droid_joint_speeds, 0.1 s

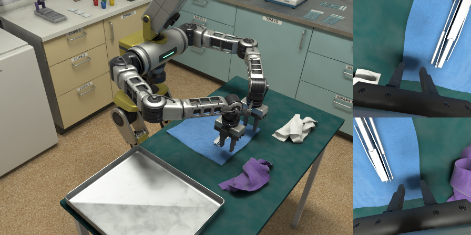R joints 89 24 -92 78 89 -88 -36, 516 -109 48, 0 0 -100, 100 -2 0, 36. L joints 88 17 -92 73 89 -87 -36, 520 67 44, 0 0 -100, -100 2 0, 36. Torso joints 363. Base. Camera 1016 -1039 1003, -50 61 -62, 77 64 1

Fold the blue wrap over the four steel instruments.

[-0.13, -0.04, -0.04, -0.06, -0.09, 0.11, -0.01, 0.67, -0.10, -0.01, -0.03, -0.04, -0.07, 0.09, -0.02, 0.67, 0.000, 0.000, 0.000, 0.00]
